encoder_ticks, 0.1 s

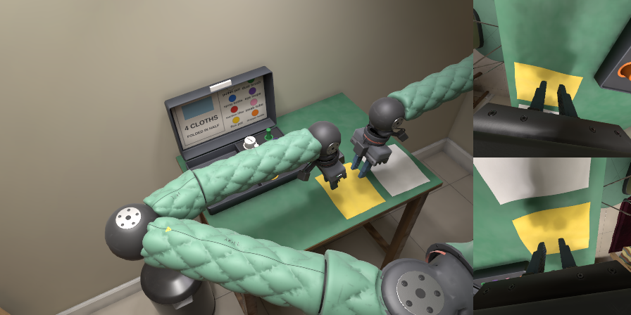R joints 94 30 -91 130 91 -75 4, 513 66 72, -1 23 -97, -99 -11 -2, 26. L joints 99 60 -97 141 94 -74 -3, 503 162 72, 4 -22 -97, 99 11 1, 23. Torso joints 465. Camera -104 559 959, 66 -14 -73, -30 -95 -9
3122,2390,1010,3528,3084,1193,2092,26,3180,2731,948,3652,3113,1200,2014,23,465

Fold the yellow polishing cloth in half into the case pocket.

3105,2413,997,3541,3072,1195,2083,26,3165,2703,929,3651,3087,1220,2041,26,463
